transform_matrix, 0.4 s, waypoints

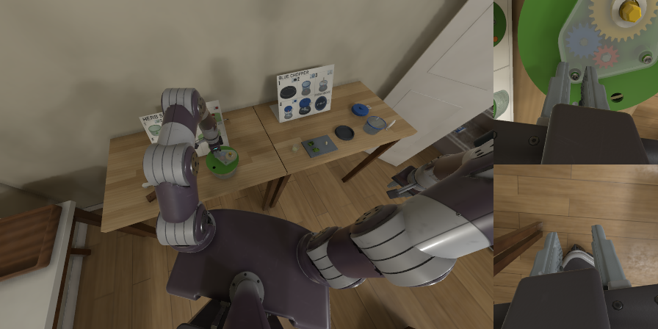R 337 -477 316, 23 -25 -94, -72 -70 1, 34. L 470 274 133, 0 0 -100, -84 -54 0, 16. Base. Camera 8 13 871, 50 10 -86, 20 -98 0
right matrix: 0.659 -0.715 0.233 0.337 -0.671 -0.699 -0.246 -0.477 0.339 0.006 -0.941 0.316; gripper: 0.034
left matrix: 0.539 -0.842 0.000 0.470 -0.842 -0.539 -0.001 0.274 0.001 0.000 -1.000 0.133; gripper: 0.016
base: 0.000 0.000 0.000

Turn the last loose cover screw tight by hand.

right matrix: 0.659 -0.715 0.232 0.337 -0.671 -0.699 -0.247 -0.477 0.339 0.007 -0.941 0.316
left matrix: 0.993 -0.122 -0.001 0.470 -0.122 -0.993 0.001 0.275 -0.001 -0.001 -1.000 0.133
